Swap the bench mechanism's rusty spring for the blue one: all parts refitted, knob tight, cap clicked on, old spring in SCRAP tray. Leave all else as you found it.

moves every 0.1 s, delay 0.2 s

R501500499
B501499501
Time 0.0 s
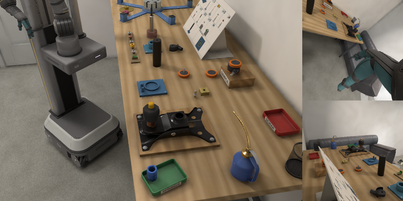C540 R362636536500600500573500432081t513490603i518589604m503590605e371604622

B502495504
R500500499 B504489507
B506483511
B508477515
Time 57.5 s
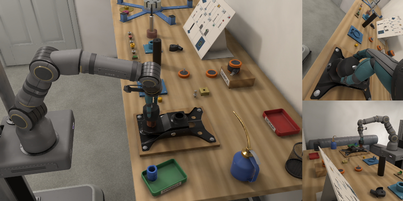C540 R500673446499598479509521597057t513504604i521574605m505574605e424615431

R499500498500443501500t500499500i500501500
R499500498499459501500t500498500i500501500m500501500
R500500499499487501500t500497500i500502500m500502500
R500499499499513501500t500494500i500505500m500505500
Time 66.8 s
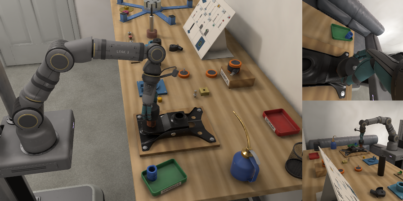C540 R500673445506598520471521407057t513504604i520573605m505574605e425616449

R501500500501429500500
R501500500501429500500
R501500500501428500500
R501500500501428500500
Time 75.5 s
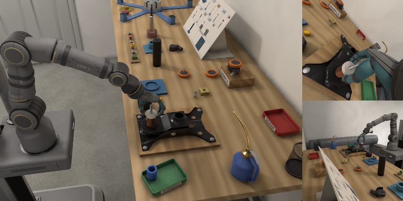C540 R500676446500600500600500506046t513510605i520569605m506568605e400605440

Rt500504500i500495500m500495500
Rt500499500i500495500m500498500
Rt500502500i500499500
Rt500508499i500497499m500497499
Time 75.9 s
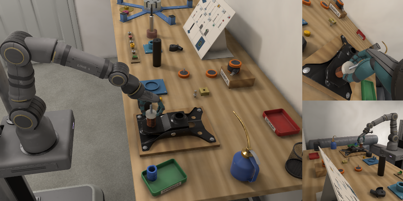C540 R500676446500600500600500506037t513513605i520563606m506562605e400605440

Rt501514498i499495499m500495498
Rt501514497i499494499m500494498
Rt501515497i499492499m500492498
hold
hold
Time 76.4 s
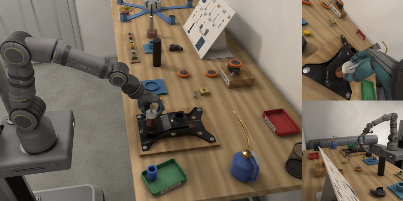C540 R500676446500600500600500506034t513515604i520562605m506562605e400605440

hold
R501489499500499500500
R501479499500498500500
R501470499500497500500
R500468500500496500500
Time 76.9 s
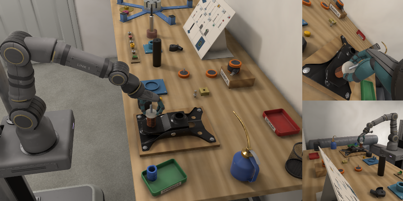C540 R500676446499600500600500506034t513515604i520562606m506562605e400605440

R501467500500495500500
R502468503500495500500
R508474513500496500500
R515481526500496500500
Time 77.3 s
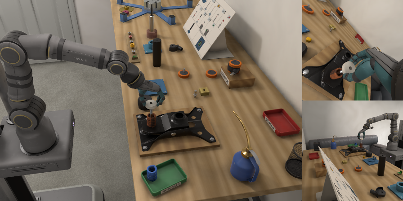C540 R500663446500600500599500511034t513515604i520561606m506561605e397604440

R523490540500496500500
R528496550500495500500
R530500556500495500500
R531503557500495499500
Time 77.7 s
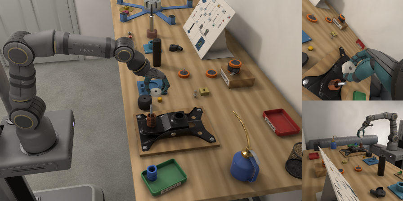C540 R506657456499600500599501517034t513515604i520561606m506561605e402605441

R530509556500496499500
R529517553501495499500
R525530547501495500500
R521542538501494500500
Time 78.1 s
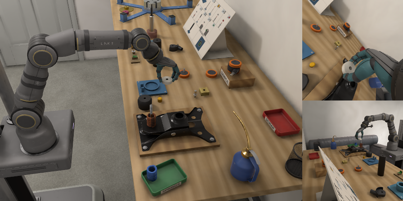C540 R517658476500600500597501522034t513515604i520561606m506561605e415610445

R514553526500494499500
R509560515500495499500
R504563506500495499500
R501562501500496500500
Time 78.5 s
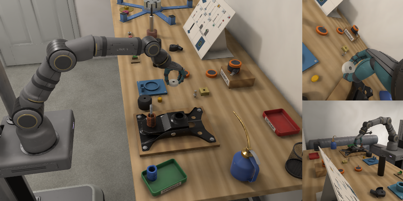C540 R524674490500600500596501529034t513515604i520561606m506561605e427617451

R500551499501497500500
R499538499501498500500
R500525499
R500517499500499500500t501510499i499494499m499494499
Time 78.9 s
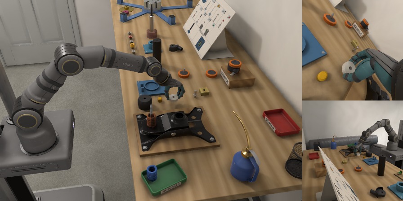C540 R525694491499600500594501534034t513515604i520561606m506561605e432622452

R500509499t500504500i500498500m500498500
R500505499t500499500i500501500m500501500
Ri500502500
R500501500t500499500i500502500m500502500
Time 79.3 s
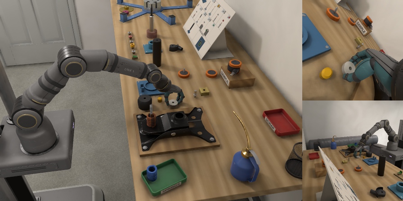C540 R525701490500600500594500535035t513514605i520562606m505562606e434624452

Rt500498500i500503500m500503500
Rt500495500i500508500m500507500
Rt500492500i500512500m500511500
Rt500495500i500511499m500511499
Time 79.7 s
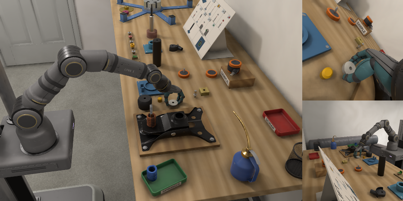C540 R524701491500600500594500535040t513512605i520564606m505564605e434624452

Ri500508499m500509500
R500498499i500501500m500506500
R500485499500501500500i500497500m500503500
R500470499500502500500m500499500
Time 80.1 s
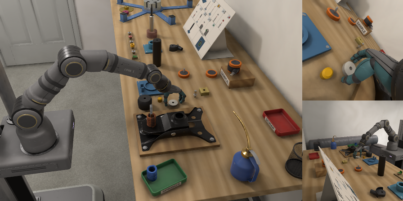C540 R524702491500600500594500535057t513506605i520577605m506576605e434624452

R500452500500503500500m500496500
R500441499500504500500m500496500
R499435498500504500500m500497500
R498435494500504499500
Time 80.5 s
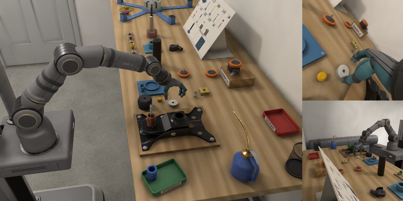C540 R524690491500600500595500532056t513506605i520573605m506575605e431621452

R493437486501505498500
R488442476501506497500t500502500i500497500m500497500
R480453464501506495500t500503500m500498500
R475465454501505493500t500508500i500495500m500496500
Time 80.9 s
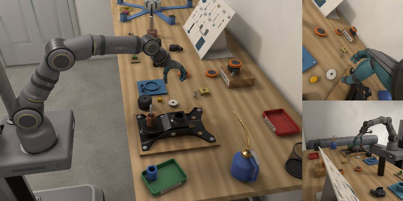C540 R524669489501600500596499528055t513506605i520573605m505573605e426616451

R471479447502505492500t500501500i500499500m500499500
R469489443502505492500
R468497441502505492500
R468501442501504492500
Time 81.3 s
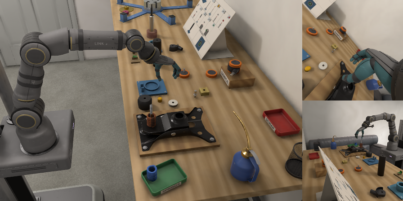C540 R514655471511599502597489520047t513510605i520569605m505570605e411608444

R472510448501504493500
R477521457501505494500
R485532471500505496500
R491538483500505498500
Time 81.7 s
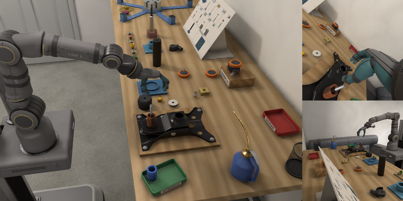C540 R503656451521598504597478515049t513509605i520570605m505570605e393604440

R496542493500505500500
R499543497500505500500
R500541499500504500500
R501535500500503500500
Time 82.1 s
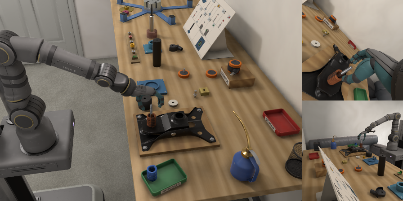C540 R500670445524597502597476508049t513509605i520570605m505570605e390604439

R501522500
hold
R500502499
hold
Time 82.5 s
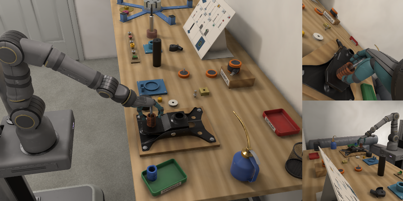C540 R500681446524597501597476505049t513509605i520570605m505570605e395604440

hold
hold
Rt500502500i500497500m500497500
R501500500t500504500i500495500m500495500
Rt500504500i500495500m500495500
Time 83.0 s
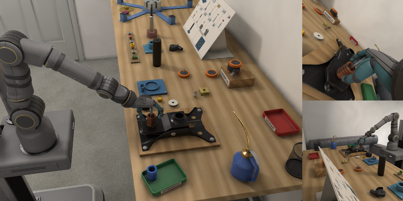C540 R500681445524597501597476505049t513509605i520570605m505570605e395604440

Rt500504500i500495500m500495500
Rt500504500i500495500m500495500
Rt500504500i500496500m500495500
Rt500504500i500496500m500495500
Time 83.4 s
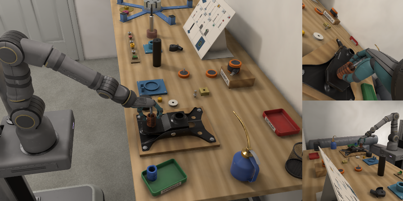C540 R500681445524597501597476505038t513513605i520564605m505564605e395604440

Rt500505500i500496500m500495500
Rt500499500i500496500m500501500
Rt500504499i500499500m500499499
Rt501510498i499498499m500496498
Rt501514497i499496499m500494498
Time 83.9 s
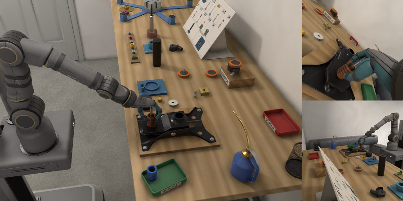C540 R500681445524597501597476505032t513515605i520559605m505560605e395604440

Rt501512498
Ri499494499m500494499
Rt500512498
hold
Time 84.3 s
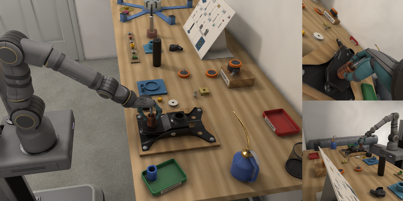C540 R500681445524597501597476505030t513517604i520560605m506560605e395604440

Rm500493498
hold
Rt501513497
R500496500m499493498e500496500
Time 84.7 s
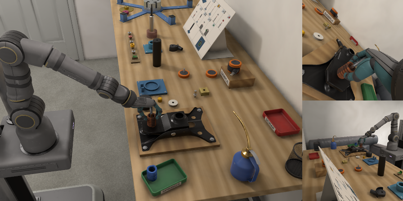C540 R500681445524597501597476505030t513517604i520559605m506559605e395604440

R500489500e500489500
R501480500e500481500
R501472500e498476500
R500468500e497474501
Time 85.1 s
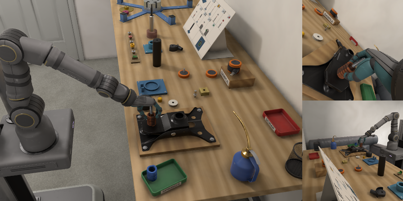C540 R500679445524597502597476505029t513517604i520559605m505559605e395603440

R500468499e497474500
R500472499e499474500
R501474500e500475500
R501476499e501475500
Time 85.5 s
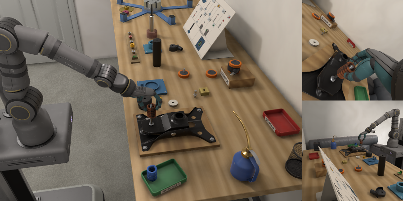C540 R500669445524597501597475505029t513517604i520559605m505559605e394594440

R500475500e500475500
R500476500e500475500
R500476500e500475500
R501481499e503476500
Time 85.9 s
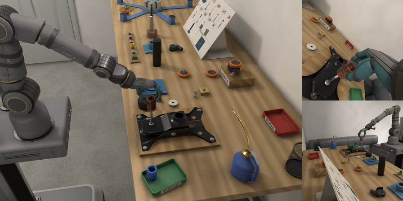C540 R500659446524597502597476505029t513517604i520559605m505559605e394584440

R501487499e503482500
hold
hold
hold
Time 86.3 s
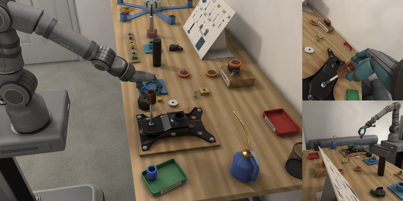C540 R500653445524597502597476505029t513517604i520559605m505559605e395576440

B501500500
B508499500
B520498500
R503501500 B533496500
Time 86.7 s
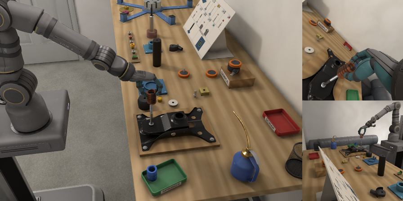C540 R500653445524597502597476505029t513517604i520559605m505559605e395575440

B544495501
B553494501
B559494500
B562493500
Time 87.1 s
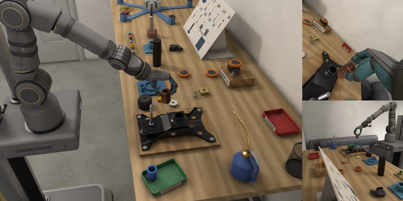C540 R516653446524597502597475505029t513517604i520559605m505559605e409575440

B562493501
B558493501
B552494500
B543495500
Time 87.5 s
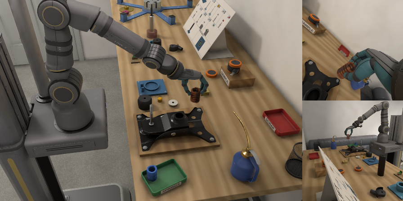C540 R540653448524597502597476505029t513517604i520559605m505559605e435575441

B532497501
B519498500
hold
hold
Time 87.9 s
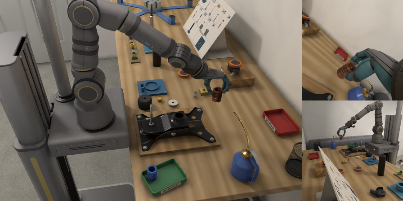C540 R561653449524597502597476505029t513517604i520559605m505559605e454575442

hold
hold
hold
hold
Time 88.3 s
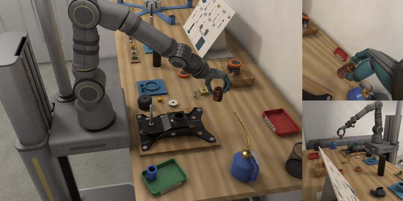C540 R560653448524597502597476505029t513517604i520559605m505559605e456575442

hold
R513501502500500499500
R526502504500500497500
R539506507500499496500t500513498i500494499
R546507508501499495500
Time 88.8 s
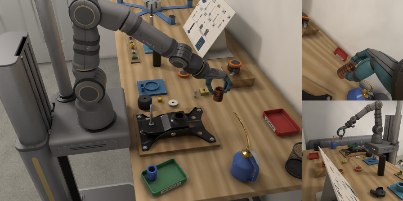C540 R562653449525597502597475505029t513517604i520559605m505559605e457576442

R552507509501499494500e546515485
R556507510501499493500
R558507511501500493500
R560507511501499493500
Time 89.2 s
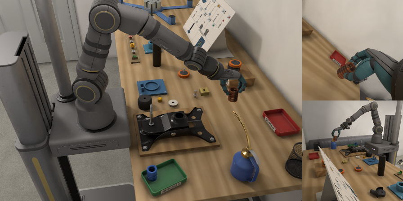C540 R577655451530595502595470506029t512517605i520559605m505559605e471579440

R560507511501499493500
R560508511500499493500
R560508511500500493500
R560508511500500493500
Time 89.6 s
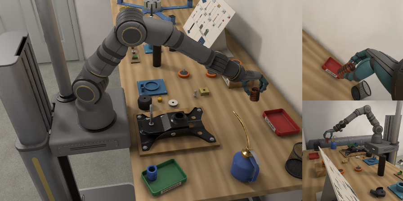C540 R599658455537593503593463507029t512517605i520559605m505559605e488589438

R557513510501499493500
R552519510500499493500
R539530509500499495500
R525539508500498496500
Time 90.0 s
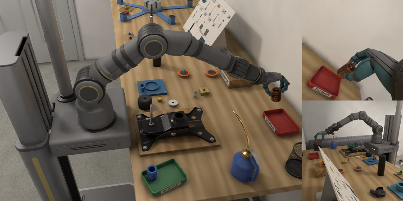C540 R620662459544590504589456507029t512517605i520559605m505559605e503604446

R512546504
R505548500
R502541499
R501533499
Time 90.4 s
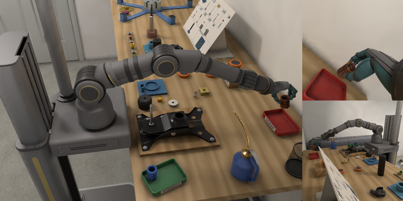C540 R631676462548588505587452508029t512517605i521559605m505559605e512622446

R501523499t502514497
R500516500t502512498m500494498
R500509500t501506499i499498499m500497499
R500505500t499500500i500501500m500501500
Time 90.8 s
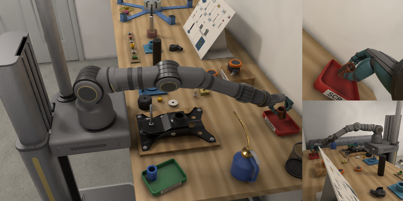C540 R631689461548587505587451508029t512517605i521559605m505559605e514633441

Rt499499500i500501500
R499501500t500499500i500502500m500502500
Rt500498500i500502500m500502500
Rt500496500i500504500m500504500
